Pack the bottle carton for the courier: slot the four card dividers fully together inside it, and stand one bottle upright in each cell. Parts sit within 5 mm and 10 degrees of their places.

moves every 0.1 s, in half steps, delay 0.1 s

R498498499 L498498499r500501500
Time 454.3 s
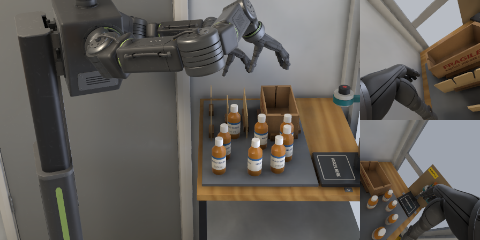C529 R557663620500600500595500530081t513490603i518589604m503590605r489590602l476588586e508617541 L545716728500600500405500470081t513510603i518411604m503411605r489410602l476412586e450679743

L500492491t500494501i500506501m500506500r500506500l500504502
L505482480t500489501i500511501m500512500r500512500l500509504
L511466463t500488501i500512501m500512500r500512500
L516452446t500488500i500511500m500512500r500512500l500505502e538480489
L516450441t500489500i500511500m500512500r500512500l501507502e542468495
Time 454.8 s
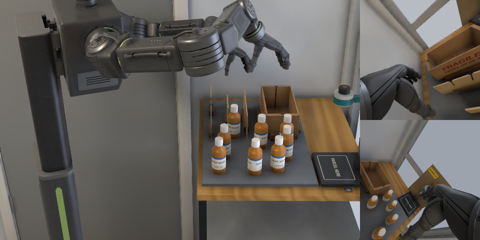C529 R558663620500600500595500530081t513490603i518589604m503590605r489590602l476588586e508617541 L546713724500600500405500470064t513499605i518423606m503422605r490422602l476420589e453678741

L514456447t500488500i500511500m500512500r500512500l501511502e539460501
L508470464t500488500i500511500m500512500r500512500l500515502e527466504
L502482481t500489500i500512500m500512500r500512500l500514501
Lt500490500i500506500m500505500r500505500l500511500
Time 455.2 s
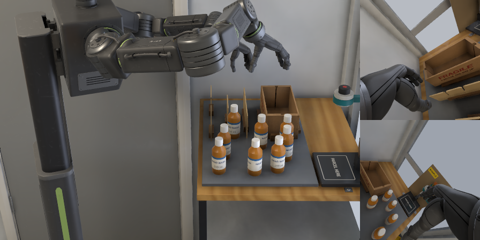C529 R558663620500600500595500530081t513490603i518589604m503590605r489590602l476588586e508617541 L549707717500600500405500470039t513487605i518435606m503435605r490435602l477431592e458674742

Lt500497500i500506500m500505500r500505500l500504500
Lt500497500m500503500l500503500
Lt500496499i500505499m500503499l500501500
Lt501486497i500508498m500505499
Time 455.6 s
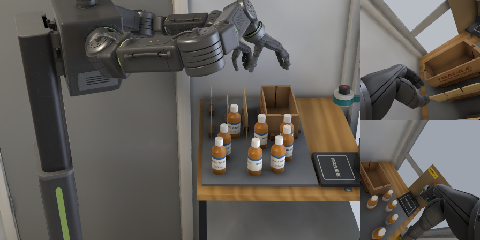C529 R558663620500600500595500530081t513490603i518589604m503590605r489590602l476588586e508617541 L549706716500600500405500470022t513479605i518444606m503444605r490444602l477442592e459673742

Lt500499500i500499500m500501500
Li500497501
L496498500i500496501
Lm500499500
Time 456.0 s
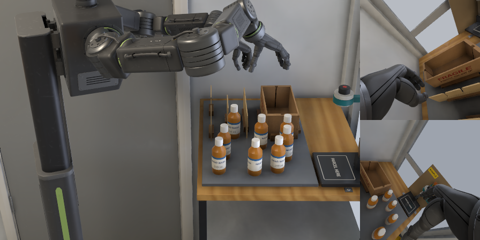C529 R558663620500600500595500530081t513490603i518589604m503590605r489590602l476588586e508617541 L549706716500600500405500470016t513474604i518446605m503446605r490444602l477442592e459673742

hold
hold
B500500499
B500500494
B501499485
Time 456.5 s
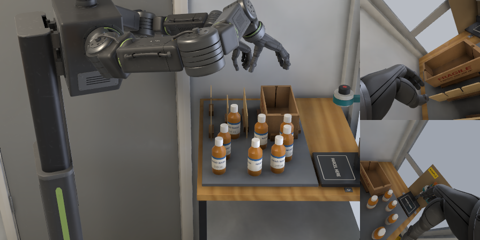C529 R558663620500600500595500530081t513490603i518589604m503590605r489590602l476588586e507617541 L549706716500600500405500470020t513477605i518445606m503445605r490444602l477442592e459673742

B502498473
B502497462
B502497452
B503496444
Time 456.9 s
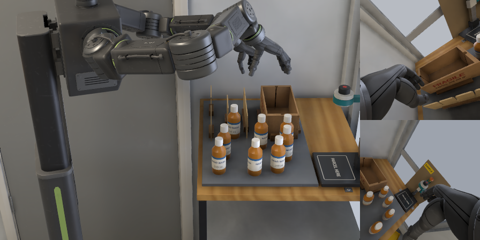C529 R557663608500600500598500522081t513490603i518589604m503590605r489590602l476588586e499617532 L556706704500600500402500478020t513477605i518445606m503445605r490444602l477442592e471673736

B503495435
B503495428
B503495423
B504494419
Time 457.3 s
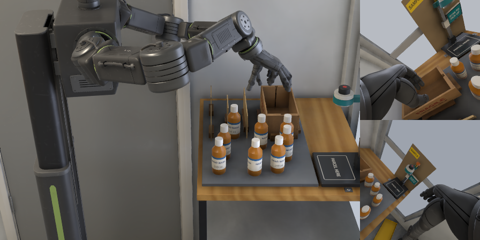C529 R552663580500600500600500503081t513490603i518589604m503590605r489590602l476588586e479617516 L569706675500600500400500497020t513477605i518445606m503445605r490444602l477442592e492673722

B504494416
B504494415
B504494416
B504494417
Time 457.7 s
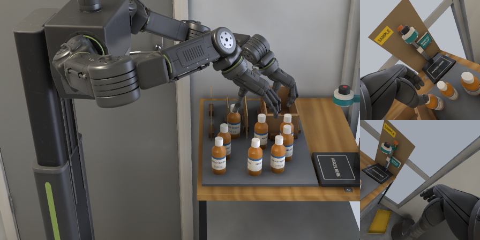C529 R540663551500600500598500482081t513490603i518589604m503590605r489590602l476588586e459617505 L576706640500600500402500518020t513477605i518445606m503445605r490444602l477442592e508673706

R497498503 B504494420
B504495425
B504495432
B503496439
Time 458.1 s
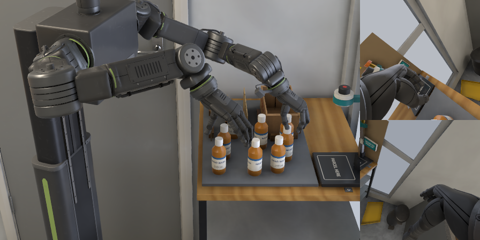C529 R518663521500600500591500458081t513490603i518589604m503590605r489590602l476588586e425617496 L576706598500600500409500542020t513477605i518445606m503445605r490444602l477442592e528673675

B502496447
B502497457
B502498467
B501499478
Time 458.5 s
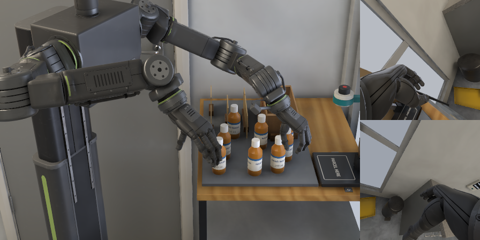C529 R504663508500600500585500447081t513490603i518589604m503590605r489590602l476588586e411617495 L571706576500600500415500553020t513477605i518445606m503445605r490444602l477442592e533673662

B500499488
hold
hold
hold
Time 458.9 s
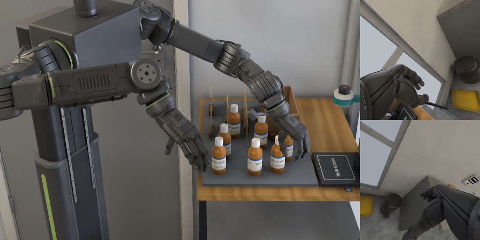C529 R499663504500600500582500443081t513490603i518589604m503590605r489590602l476588586e406617495 L569706570500600500418500557020t513477605i518445606m503445605r490444602l477442592e534673657

hold
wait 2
L497498501
L491498500497502503500
L484496497493504506500e491518500
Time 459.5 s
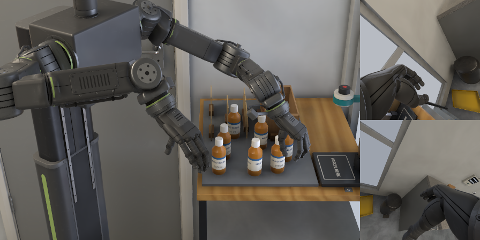C529 R499663504500600500582500443081t513490603i518589604m503590605r489590602l476588586e406617495 L569706570500600500418500557020t513477605i518445606m503445605r490444602l477442592e534673657

L476496495487506509500e481532502
L469494495482510511500e471548504
L465490499477510516500e463558509
L466488511473510516500e453568516
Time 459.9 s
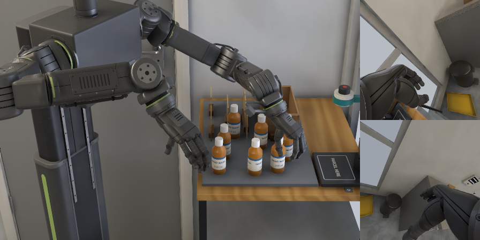C529 R499663504500600500582500443081t513490603i518589604m503590605r489590602l476588586e406617495 L564705568493599491420500561020t513477605i518445606m503445605r490444602l477442592e530679658

L472486527468506516500e441576523
L484488548465502514500e428580533
L497490573464498512500e413584539
L510496606465490508500e401582547
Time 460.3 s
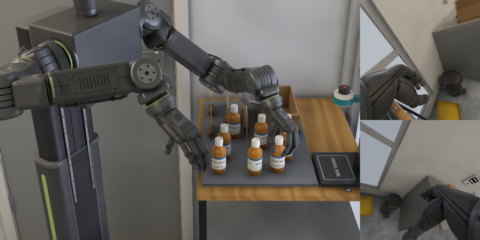C529 R499663504500600500582500443081t513490603i518589604m503590605r489590602l476588586e406617495 L561703572485596476422504562020t513477605i518445606m503445605r490444602l477442592e523688662

L521506640468482503500e388578556
L527516675475474497500e378568565
L525524708484468492500e368556571
L517530735495464487500e364542574
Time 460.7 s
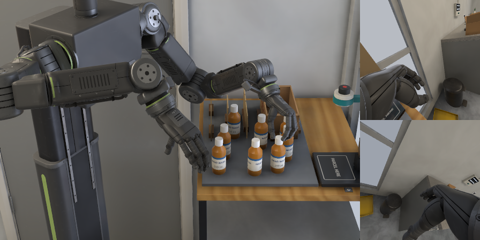C529 R499663504500600501582500443081t513490603i518589604m503590605r489590602l476588586e406617495 L565704598488589456415514551020t513477605i518445606m503445605r490444602l477442592e500703674

L504530753506460483500e361528577
L486526763517460482500e364514576
L470516764526460481500e367498573
L456504753534464483500e375486570
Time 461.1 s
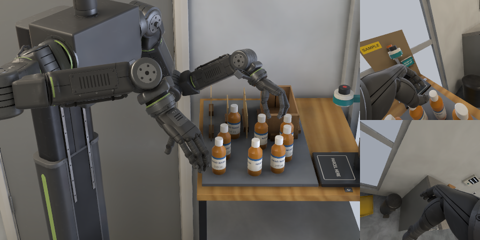C529 R499663504500600500582500443081t513490603i518589604m503590605r489590602l476588586e406617495 L565708640507591460408521532020t513477605i518445606m503445605r490444602l477442592e478707686

L445492733539468483500e385476563
L440482706540472485500e399470557
L440474673539478487500e413468546
L447472639535482492500
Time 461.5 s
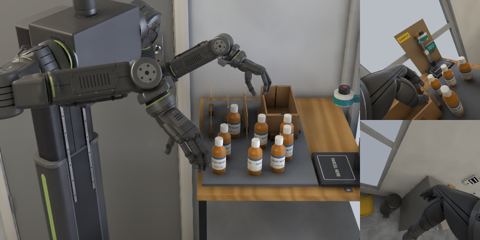C529 R499663504500600500582500443081t513490603i518589604m503590605r489590602l476588586e406617495 L558707672519596479405524522020t513477605i518445606m503445605r490444602l477442592e463704694

L457474602528486493500
L472480564520492496500
L484490534
hold
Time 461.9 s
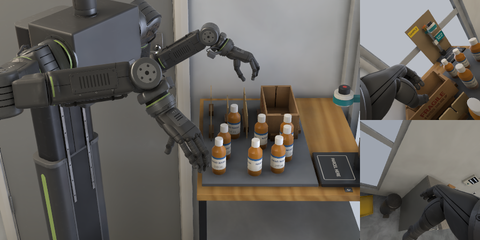C529 R499663504500600500582500443081t513490603i518589604m503590605r489590602l476588586e407617495 L551703689524597495405525519020t513477605i518445606m503445605r490444602l477442592e453699699

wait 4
L498498499
hold
hold
hold
L499508513499500502500e494488517
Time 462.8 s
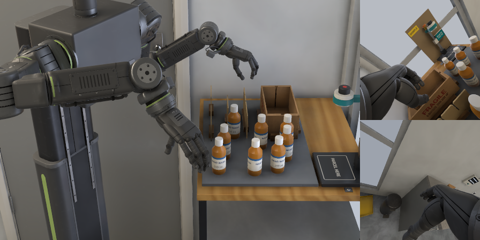C529 R499663504500600500582500443081t513490603i518589604m503590605r489590602l476588586e407617495 L551703690524597496405524519020t513477605i518445606m503445605r490444602l477442592e453699699

L500520524500498504500e488476530
L500546529501498512500e490476531
L502572525504498520500
L501592516504500524500
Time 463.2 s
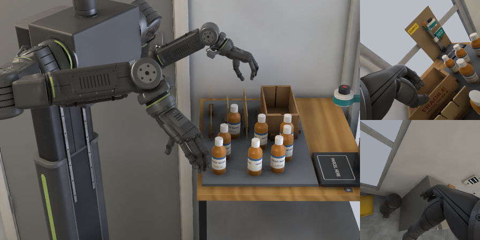C529 R499663504500600500582500443081t513490603i518589604m503590605r489590602l476588586e407617495 L551706693522598496404522518020t513477605i518445606m503445605r490444602l477442592e451697703

L502596510505500522500
L500582504503500517500
L499562502
L497536501502500505500
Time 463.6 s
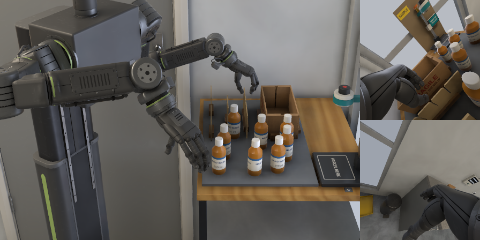C529 R499663504500600500582500443081t513490603i518589604m503590605r489590602l476588586e407617495 L552722695508600499402509519020t513477605i518445606m503445605r490444602l477442592e453697703

hold
hold
hold
hold
L498512499
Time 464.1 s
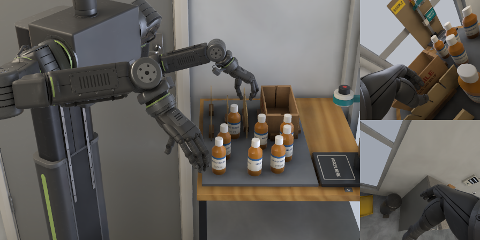C529 R499663504500600500582500443081t513490603i518589604m503590605r489590602l476588586e407617495 L551726695507600499402507519020t513477605i518445606m503445605r490444602l477442592e453697703

L498526499
L498542499
L497550501t500497500i500504500m500502500r500503500l500503500
L497544501t500495500i500506500m500505500r500505500l500505500
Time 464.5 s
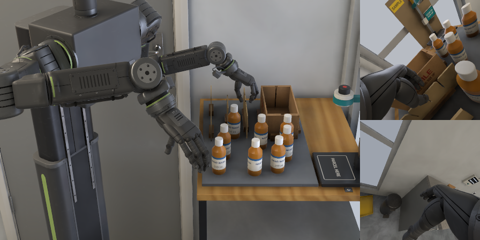C529 R499663504500600500582500443081t513490603i518589604m503590605r489590602l476588586e407617495 L551730695507600499402507519020t513477605i518445606m503445605r490444602l477442592e452698701

L499532502t500495500i500506500r500505500l500505500
Lt500495500i500506500m500505500r500505500l500506500
Lt500495500i500506500m500505500r500505500l500506500
L497500501t500495500i500506500m500505500r500505500l500506500
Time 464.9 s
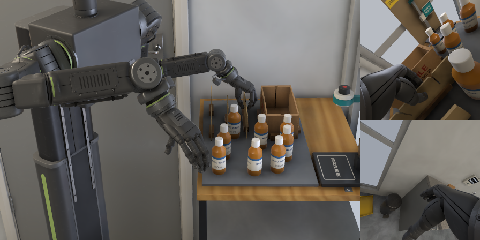C529 R499663504500600500582500443081t513490603i518589604m503590605r489590602l476588586e407617495 L551735695507600499402507519007t513471605i518452606m503450605r489450602l476449592e452699700

Lt500495500i500506499m500505500r500506500l500506500
Lt500499500i500502499m500505500r500505500
Lt500496499i500504499m500500499r500507500l501506500
L499490502t501491497i499506498m500500499
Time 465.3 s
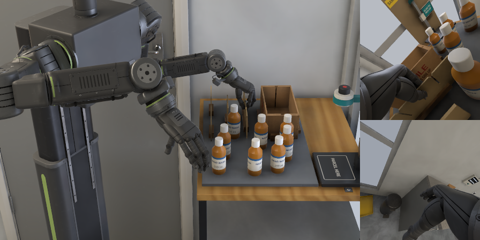C529 R499663504500600500582500443081t513490603i518589604m503590605r489590602l476588586e407617495 L551735695507600499402507519001t513469605i518455606m503456605r489457603l476456592e452699700

L499472502t501487495i499508497m500500499
L500442500t501487495i499508497r501503498
L500410500t501487495i499509497m500502499r501504498
L511386501e531468547
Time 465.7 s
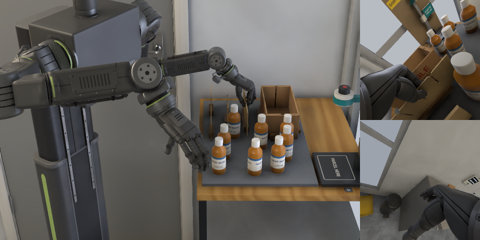C529 R499663504500600500582500443081t513490603i518589604m503590605r489590602l476588586e407617495 L551732695507600499402507519000t513467604i518455606m503456604r489459603l477459592e452698701

L529374500497500501500i499511496r500502499e550440578
L556386497m500501500e578422589
L588408496495500502500e604412585
L611440494e621426558
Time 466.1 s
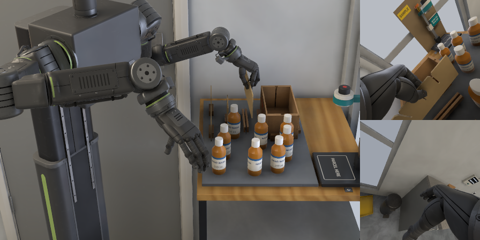C529 R499663504500600500582500443081t513490603i518589604m503590605r489590602l476588586e407617495 L557711694507600498402507518000t513467604i517456606m503457604r489460602l477460592e463687715

L624468494496500500500e624446531
L613492495e609466508
L588508496e580480498
L554514498499500497500
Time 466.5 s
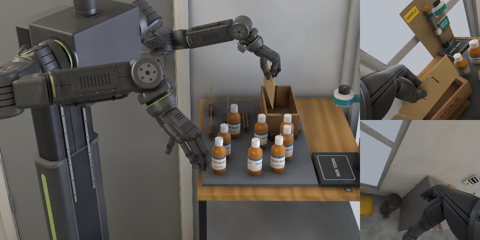C529 R499663504500600500582500443081t513490603i518589604m503590605r489590602l476588586e407617495 L576706693505600496402506518000t513467604i517456606m503457604r489460602l477460592e482679719

L527510499
hold
L500500500
Lt500488496i500509497r501502499
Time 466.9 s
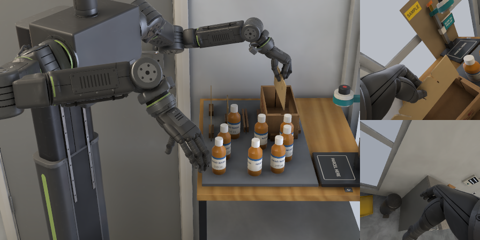C529 R499663504500600500582500443081t513490603i518589604m503590605r489590602l476588586e406617495 L582708693506600496402507518000t513467604i517456606m503457604r489460602l477460592e485679718

hold
hold
L498502499501506498500
L496506498502510496500
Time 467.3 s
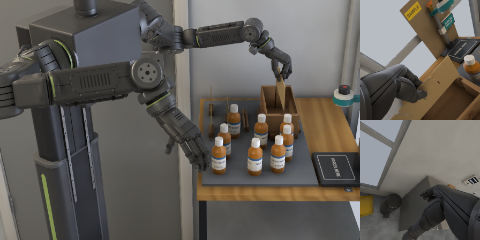C529 R499663504500600500582500443081t513490603i518589604m503590605r489590602l476588586e406617495 L582708693506600496402507518000t513468605i518456606m503457604r489460602l477460592e485679718

L496510498
L497512501
L497516501
L497520501
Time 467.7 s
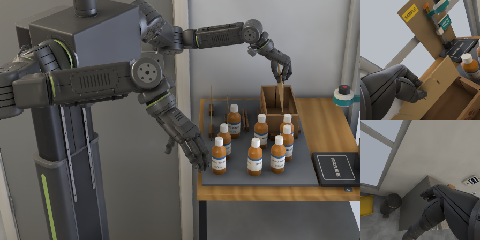C529 R499663504500600500582500443081t513490603i518589604m503590605r489590602l476588586e406617495 L582709693508600496403508523000t513468605i518456606m503457604r489460602l477460592e484679718

L498520504498500499500
L499516506494500499500
L499510513
L500508515494500499500
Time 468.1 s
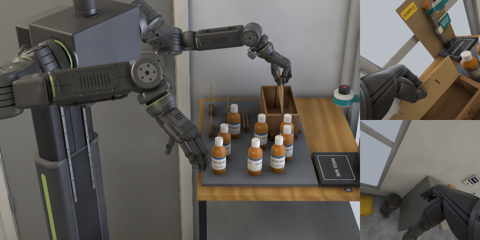C529 R499663504500600500582500443081t513490603i518589604m503590605r489590602l476588586e406617495 L582712693508600495403509523000t513468605i518456606m503457604r490460602l477460592e484680717

L498506514
L498508510500500500500
L499512506504500500500t498487495r500501499
L499516502509500500500
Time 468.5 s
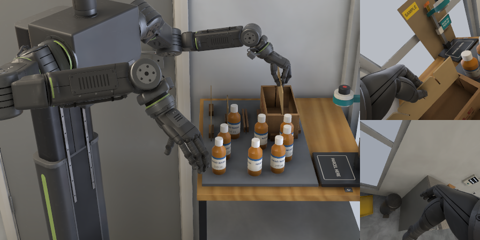C529 R499663504500600501582500443081t513490603i518589604m503590605r489590602l476588586e406617495 L582713694508599493403510523000t514468605i518456606m503457604r490460602l477460592e483680717

L499518497509500500500
L498522495509500500500
L500520496
L500516500504500502500
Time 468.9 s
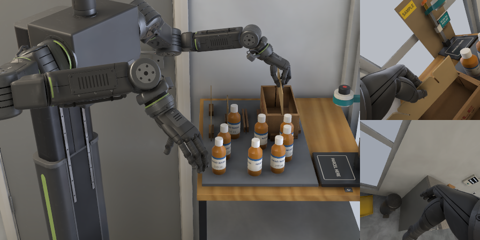C529 R498663504500600500582500443081t513490603i518589604m503590605r489590602l476588586e407617495 L581714694509600498403509523000t514467604i518456606m503457604r489459602l477460592e483681717

hold
hold
L498510504
Lt497488496
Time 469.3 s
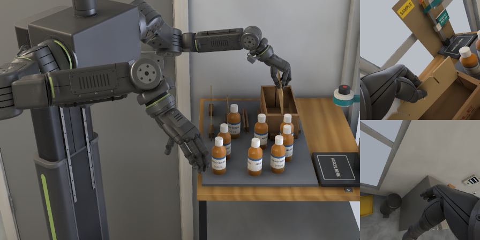C529 R499663504500600500582500443081t513490603i518589604m503590605r489590602l476588586e407617495 L581715693509600499403509523000t514467604i518456606m503457604r489459602l477460592e484681717

Lt498494498i499504499r500501500
Lt501500500i500499500r500501500
Lt500501500m500499500r500499500l500499500
Lt500501500i500498501m500498500r500498500l500498500
Lt500501500i500496501m500497500r500497500l500497500
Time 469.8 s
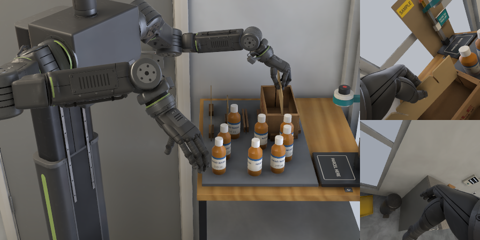C529 R499663504500600500582500443081t513490603i518589604m503590605r489590602l476588586e407617495 L582716694508600499403508523001t514469605i518456606m503456604r489459602l477459592e483681717

Lt500502499i500494501m500496500r500496500l500496500
Lt499508499i500488499m500491500r500491500l500488500
Lt499508500i500488500m500491501r500487500l500486500
Lt499505500i500494499
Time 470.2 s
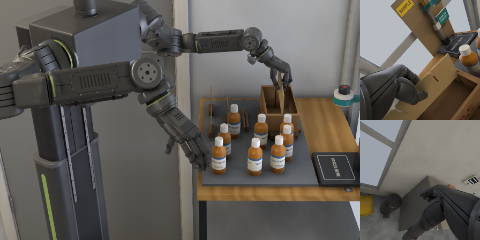C529 R499663504500600500582500443081t513490603i518589604m503590605r489590602l476588586e406617495 L582716694508600499403508523013t513474604i518447607m503450604r489452602l477451592e483681717

Ll500494500
Li500502499
Lm500499500
hold
hold
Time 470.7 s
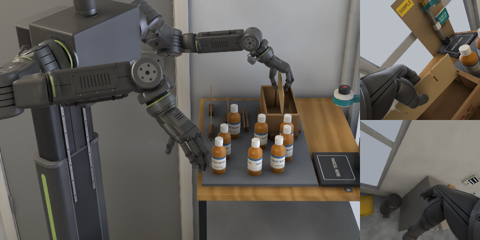C529 R499663504500600500582500443081t513490603i518589604m503590605r489590602l476588586e406617495 L582716694508600499403508523020t513477604i518444606m503444605r489444602l477442592e483681717

L498498508
L498496523
L501494540
L502492554
L502492563500498500500
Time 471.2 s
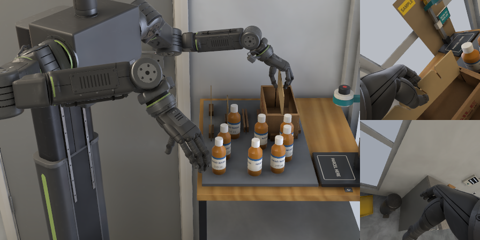C529 R499663504500600500582500443081t513490603i518589604m503590605r489590602l476588586e406617495 L582715699508600499403508523020t513477604i518444606m503444605r489444602l477442592e483680718

L502492567501498503500
L501492569
L501490569
L501492564
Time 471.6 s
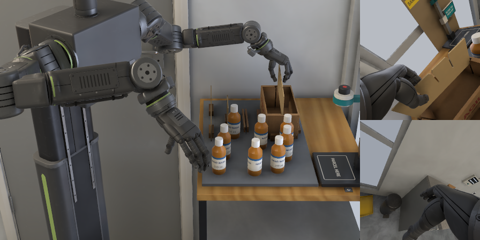C529 R499663504500600500582500443081t513490603i518589604m503590605r489590602l476588586e406617495 L583715708507600499403507523020t513477604i518444606m503444605r489444602l477442592e483678719

L501492555
L500494542
hold
hold
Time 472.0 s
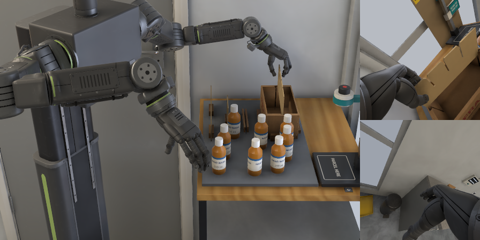C529 R499663504500600500582500443081t513490603i518589604m503590605r489590602l476588586e406617495 L583714717507600499403507523020t513477604i518444606m503444605r489444602l477442592e484677719

hold
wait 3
L500496500t500496500i500506500m500505500r500505500l500506500
L503496499
Lt500496500i500506500m500505500r500505500l500506500
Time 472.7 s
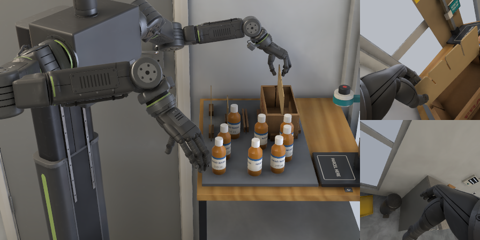C529 R499663504500600500582500443081t513490603i518589604m503590605r489590602l476588586e406617495 L583713718507600499403507522014t513474604i518448606m503448605r489447602l477447592e485676720

Lt500496500i500506500m500505500r500505500l500506500
Lt500496500i500506500m500505500r500505500l500506500
Lt500496500i500507499m500505500r500506500l500506499
Lt500496500m500505500r501506500l500504499
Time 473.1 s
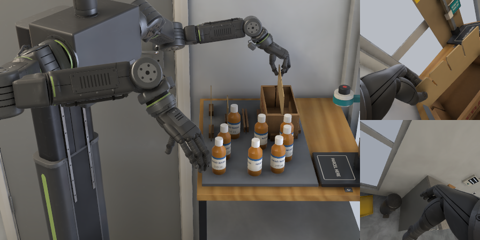C529 R499663504500600500582500443081t513490603i518589604m503590605r489590602l476588586e406617495 L584713718507600499403507522004t513470604i518454606m503453605r489452602l477453592e485676720

Lt500499500i500502500m500503500r501505500l500503500
L496494498t500495498i499504499m500500499r500506500l500504500
L496492500t501489496i499507497m500501499
L492492498t501486494i499509496m500501498
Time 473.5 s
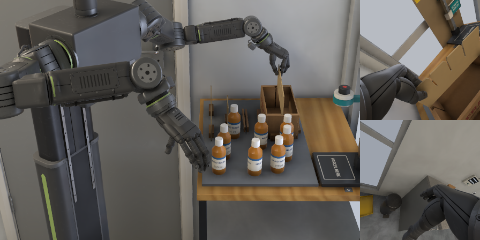C529 R499663504500600500582500443081t513490603i518589604m503590605r489590602l476588586e406617495 L584713718507600499403507522000t513469604i517456606m503456605r489460603l476458592e485676720

L489494499t501487495r501503499
L487496499t501487495i499510496m500502499r501504498l500501500
L487500499
L492504498
